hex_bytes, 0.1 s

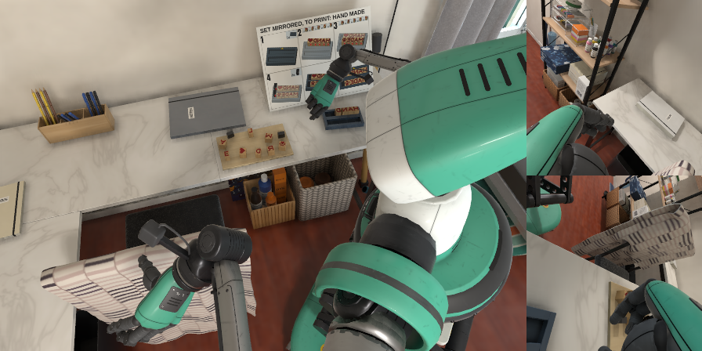R 128 901 901, -42 89 16, -35 1 -94, 16, tips 15 25 124, 15 69 125, 6 43 72, -10 40 62, -22 39 56. L -259 603 189, -72 60 36, 28 -22 93, 96, tips 15 12 123, 21 -106 124, 4 -106 125, -13 -107 122, -28 -104 102. Base. Camera 981, -4 81 58, 100 5 0

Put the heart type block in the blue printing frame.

75B90B85C8BF7D593AD2B7FE7F17FF8008008008017FE813800800800800800800800800800800800800000800800800800800800800800800800800800800800800800800800
